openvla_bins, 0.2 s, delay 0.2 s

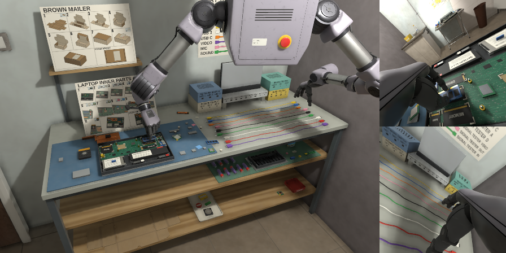R 638 -151 1497, 0 86 52, -27 -50 82, 96, tips 15 -12 123, 26 105 124, 5 106 125, -16 106 122, -40 102 103. L -207 50 1385, 0 87 50, -58 -41 71, 3, tips 14 -35 124, 22 -61 125, 5 -45 63, -12 -42 56, -28 -40 51. Base. Camera 814, 0 -86 -52

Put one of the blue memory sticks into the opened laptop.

128 128 128 128 128 128 255 128 128 128 128 128 128 128 128 128 128 128 128 128 128 128 128 128 128 128 128 130 0 128 128 128 128 128 128 128 128 128 128 128 128 128 128 128 128 128 128
